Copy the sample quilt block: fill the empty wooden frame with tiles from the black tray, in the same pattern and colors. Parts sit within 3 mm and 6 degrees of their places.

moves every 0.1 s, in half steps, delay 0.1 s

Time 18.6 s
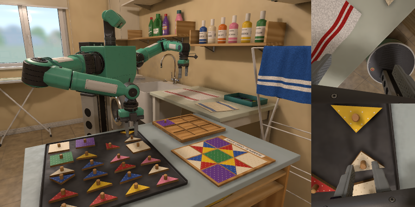C515 R470602483500600500593500537031e385522454 L552557656500600501451500413110e514496741

Re503500497
R497500500
hold
hold
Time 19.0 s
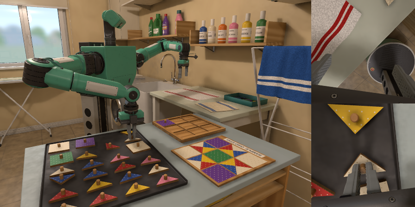C515 R470604483500600500593500537011e385523454 L552557656500600501451500413110e514497741

hold
R499484501
R499460501
R502444506500506500500
R509444513500516500500
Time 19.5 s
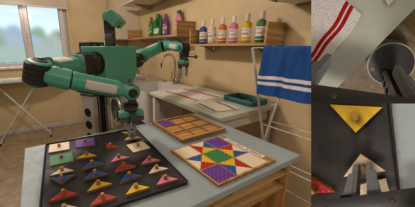C515 R470600483500600500593500537011e384522454 L552557656500600501451500413110e514497741

R521454524500530500500e527484497
R532466536500546500500e544484496
R540478548500562500500e561488497
R548486557500572500500e575488497
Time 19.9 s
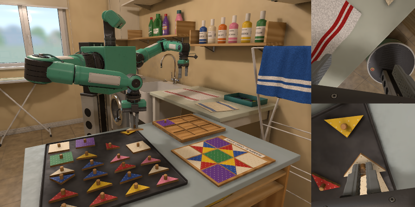C515 R474591487500600500598500517011e389519454 L552557656500600501451500413110e514497741

R552490561499578499500e584490501
R553492563499582499500e588492505
R553494563500584500500e589496509
R554494564500584500500e589496512
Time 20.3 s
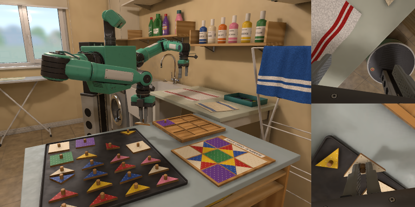C515 R485589500500600500593500463011e405516454 L552557656500600501451500413110e514496741

R553496563499582499500e587498516
R553496563499582499500e584496519
R553498563499582499500
R553498563500582500500
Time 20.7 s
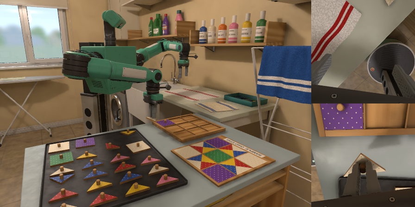C515 R496588513500600500556500417011e424515457 L552557656500600501451500413110e514497741

R553500563500582500500
R553500563500582497500
R553502563500582497500e578500540
R552504561499582499500
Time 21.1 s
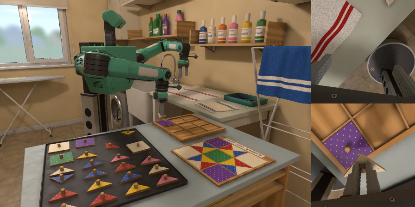C515 R508588526500600500500500400011e441516464 L552557656500600501451500413110e514497741

R552504561499584499500
R553506563499584499500
R549506558499578499500
R544510552500568500500
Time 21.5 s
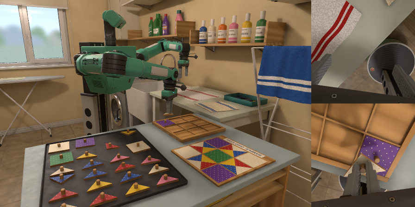C515 R519589540500600500444500417011e456517473 L552557656500600501451500413110e514497741

R533512540501554499500
R522516528500540497500e530506527
R513516515500524497500
R504514507500510500500
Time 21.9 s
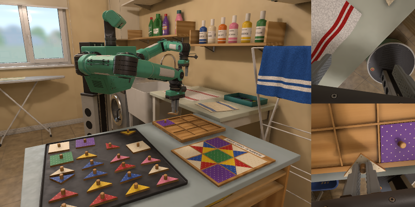C515 R527592549500600500416500446011e465519481 L552557656500600501451500413110e514497741

R499508501
hold
hold
hold
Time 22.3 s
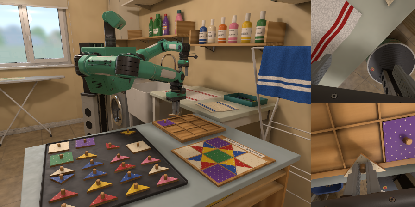C515 R528595550500600500413500450011e467520482 L552557656500600501451500413110e514497741

hold
hold
R497498497
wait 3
R497514497
R499530496
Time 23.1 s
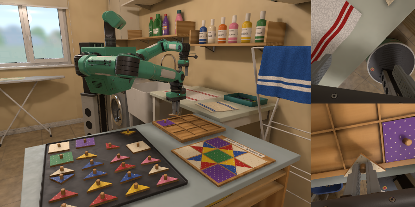C515 R528595550500600500413500450011e467520482 L552557656500600501451500413110e514497741

R497532497500498500500
R497524500
R497514503
R496508504
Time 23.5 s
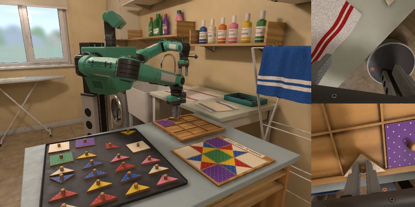C515 R528600549500600500414500449011e467523482 L552557656500600501451500413110e514497741

hold
R497502500
hold
hold
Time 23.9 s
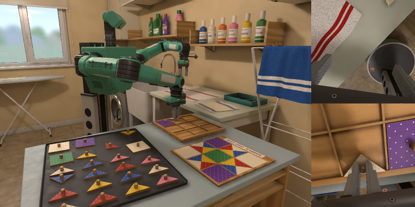C515 R528602550500600500414500449011e467524483 L552557656500600501451500413110e514497741

hold
R497498500500500500510
hold
hold
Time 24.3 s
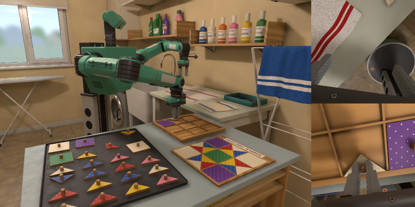C515 R528602550500600500414500449020e467524483 L552557656500600501451500413110e514497741

hold
R497488500
R497470500
R492458491501500499510
R481458479
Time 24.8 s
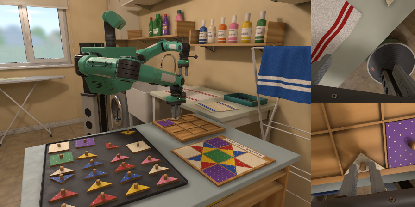C515 R528599550500600500414500449021e467523482 L552557656500600501451500413110e514497741

R467466460
R453474441
R440482420
R428488406e407484438
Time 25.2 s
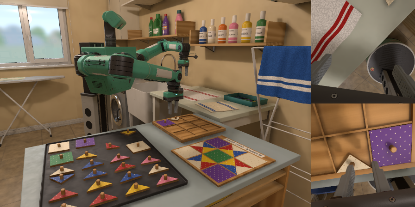C515 R522592542500600500414500449031e459519475 L552557656499600501451500413110e514497741

R419492400e395488439
R418490399500502500500e390492445
R420494398
R421494396
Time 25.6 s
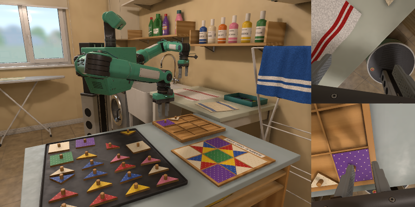C515 R507591522501600500414501450031e437516462 L552557656500600501451500413110e514498741

R418498396
R418496396
R420496398e379504484
R420498398e381502493
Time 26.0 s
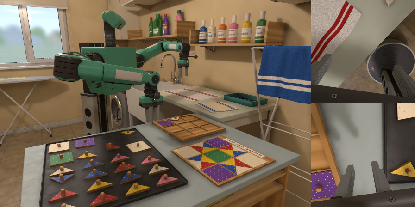C515 R491590500501600501413501450031e410518455 L552557656499600501451500413110e514498741

R420500398e385504500
R420500398
R420500398
R420502398499502501500
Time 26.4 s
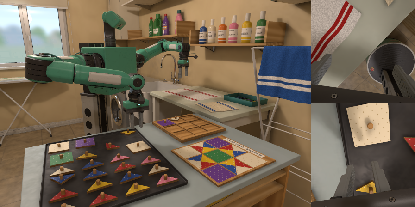C515 R474590478501600500413501450031e385519454 L552557656500600501451500413110e514498741

R420504398
R421504399
R421504399500500500500
R422506398
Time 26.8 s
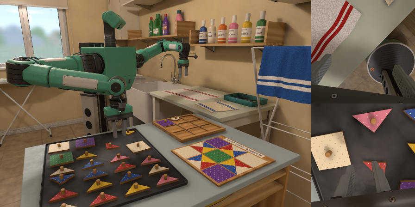C515 R458591456500600500413500451031e365522458 L552557656500600501451500413110e514497741

R425508403
R433512415
R447516435
R463520452
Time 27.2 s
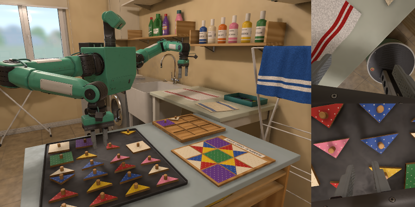C515 R443593436500600501413501451031e354524463 L552557656500600501451500413110e514497741

R478522472
R489520488
R497512500
R500504503
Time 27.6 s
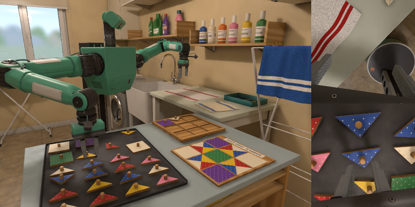C515 R437597429500600500413500451031e352525464 L552557656500600501451500413110e514497741

hold
hold
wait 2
R501498504
hold
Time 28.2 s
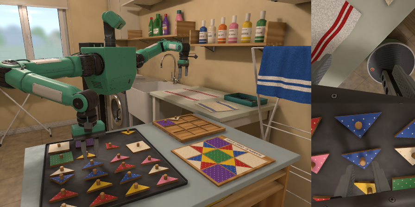C515 R437598429500600500413500451031e352525464 L552557656500600501451500413110e514497741

hold
hold
R497512500
R497526500
R499528501
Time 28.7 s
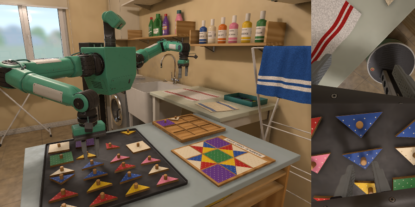C515 R438599429500600500413500451031e353525463 L552557656500600501451500413110e514497741

R499520501500502500469
R499510501
R499502501500500500500
hold
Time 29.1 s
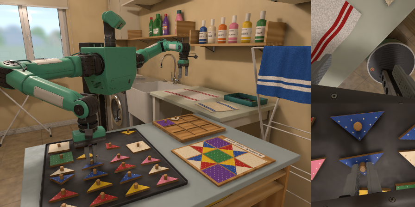C515 R438604429500600500413500452011e354525463 L552557656500600501451500413110e514497741

R499494501
R500472500
R503448503
R510442515500494500500
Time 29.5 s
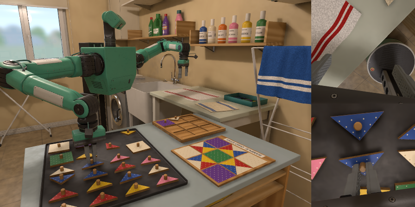C515 R438602429500600500413500451011e353525463 L552557656500600501451500413110e514497741

R522448531500488500500
R541460549500482500500
R556472566500476500500e534490484
R570482585500468500500e548484479 Le500492497
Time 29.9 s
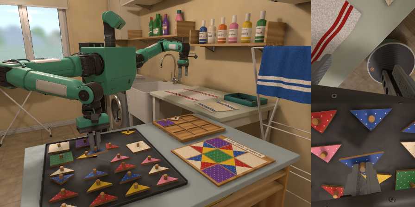C515 R442592435500600500417500445011e354524463 L551557656500600501451500413110e514497741

R579488598500464500500
R583490603500462500500
R583492603503460500500
R585492601501460499500
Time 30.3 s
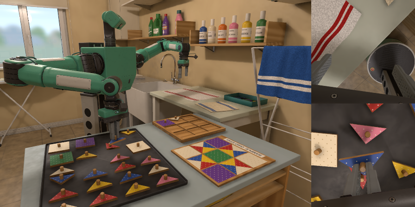C515 R458589454500600499433499426011e366521458 L552557656500600501451500413110e514497741

R585494601501462499500
R583496603501462499500e610480485
R582496601501462499500
R583496600500460500500
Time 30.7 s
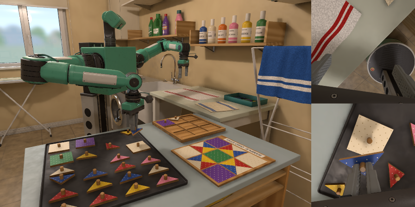C515 R476588475500600500456500410011e386518454 L552557656500600501451501413110e514497741

R583498603500460500500
R585500601501460499500
R583500600501462499500e626494522
R583500600500462497500e627490532
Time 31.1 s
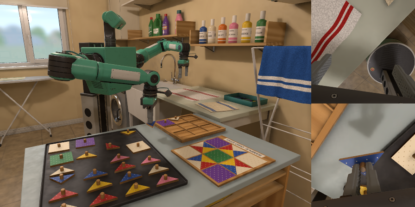C515 R494588496499600500484500401011e412516455 L552557656500600501451500413110e514497741

R583500603500462497500
R583502600501462499500
R583504600501460499500
R582506598500460500500
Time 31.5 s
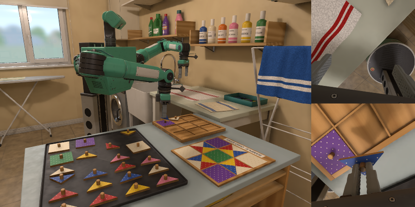C515 R512588517500600500512500401011e438516463 L552557656500600501451500413110e514497741

R581506597499462499500e606504569
R573508588500466497500
R562510576500472497500
R545514554501478499500
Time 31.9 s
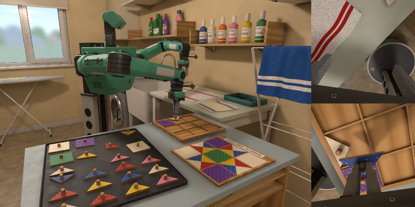C515 R529590538499600500539500408011e461517477 L552557656500600501451500413110e514497741

R531518534501484499500
R513518515
R502512506
R497504500
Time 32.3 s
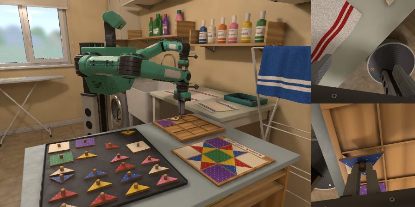C515 R536594547500600500549500413011e469520485 L552557656500600501451500413110e514497741

hold
hold
hold
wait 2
R496500496
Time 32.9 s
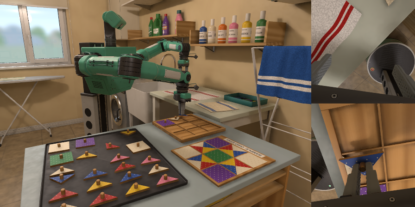C515 R536595547500600500549500413011e469521485 L552557656500600501451500413110e514497741

hold
hold
hold
R496514498
R495528497500502500500
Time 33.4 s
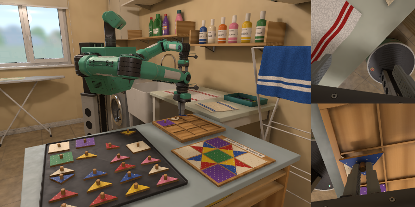C515 R536595546500600500549500413011e469521484 L552557656500600501451500413110e514497741

R495528497
R496516498
R496506501499500499500
hold
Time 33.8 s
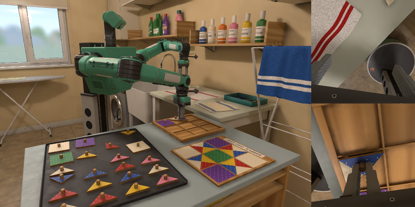C515 R536600546500600500548500412011e469524484 L552557656500600501451500413110e514497741

R496500501
R497504500
R497506500
R500506500
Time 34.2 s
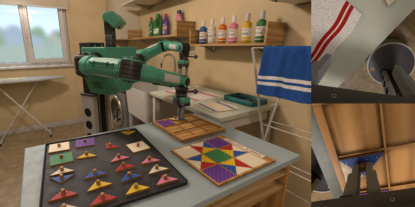C515 R535601546500600500548500412011e469524484 L552557656500600501451500413110e514497741

hold
hold
hold
R497500500500500500510
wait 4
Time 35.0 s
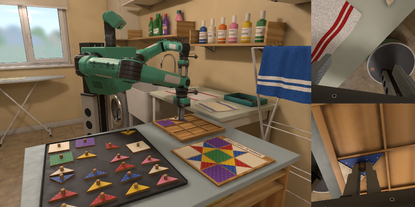C515 R536602546500600500548500412011e469524485 L552557656500600501451500413110e514497741

hold
R497498500
hold
R497486500
R499470499
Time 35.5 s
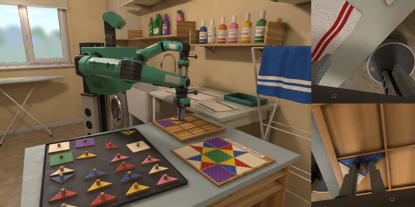C515 R536602547500600500548500412021e469525485 L552557656500600501451500413110e514497741

R492458491500502500510
R482458476500504500500
R467466454500506500500
R453476435500510500500
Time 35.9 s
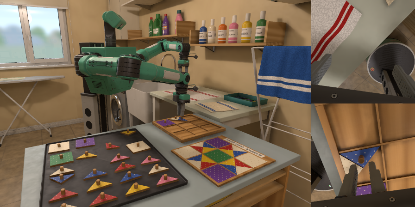C515 R534595544500600500547500412021e467521482 L552557656499600501451500413110e514497741

R439482413500514500500e426480440
R425488395500516500500
R420490386501516501500
R419492385501518501500
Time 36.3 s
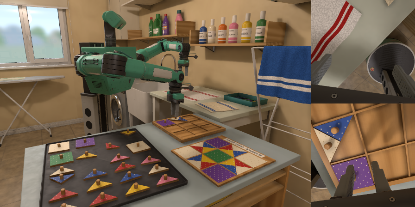C515 R523591527500600500539499408031e451517470 L552557656499600501451500413110e514497741

R419494385500518500500
R418496383500518500500e379500455
R418496383500518500500e380498465
R418496383500518500500e380500473
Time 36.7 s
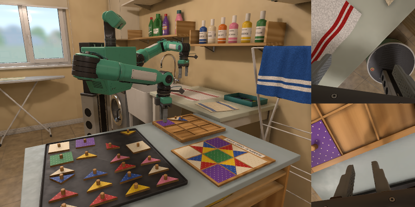C515 R507590503501600500527500404031e426517458 L552557656500600501451500413110e514497741

R419496385499518501500e388502482
R419496385500518503500
R420496386499518501500
R419498385500518500500
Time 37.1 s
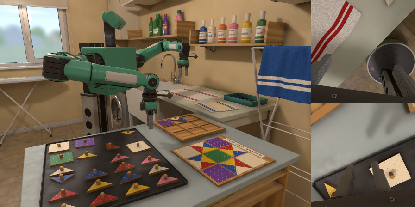C515 R490590479500600500514500401031e401517454 L552557656500600501451500413110e514497741

R420500386500518500500
R419500385500518500500e420506509
R420500386499518501500e430500511
R419500385499518501500
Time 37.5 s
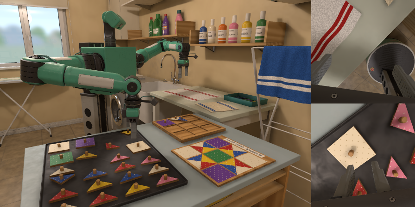C515 R474590454500600501501501400031e381520455 L552557656500600501451500413110e514497741

R419502385499518501500
R420502383499518501500
R420504386499518501500
R420504386499518499500
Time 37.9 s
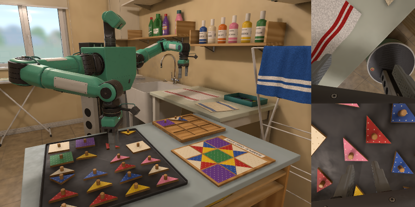C515 R457590430500600501488501401031e369522457 L552557656500600501451500413110e514497741

R420502386499518499500
R419504385499518501500
R426506392499516501500e513498497
R436508404497514500500e520498496
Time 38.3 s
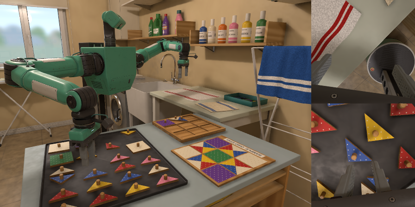C515 R440592405500600501475501403031e365523458 L551557656500600501451500413110e514497741

R451514426497512500500e523498493
R463520447499510501500
R478518469
R491518487
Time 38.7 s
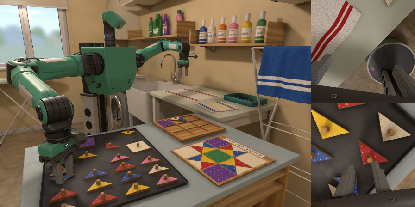C515 R429595388500600501466501406031e369523457 L552557656500600501451500413110e514496741

R499512499
hold
hold
hold
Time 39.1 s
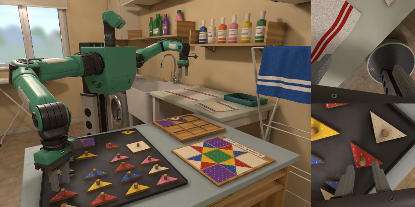C515 R428598387500600501466501406031e370523457 L552557656500600501451500413110e514497741

hold
hold
R501496504
R501496507
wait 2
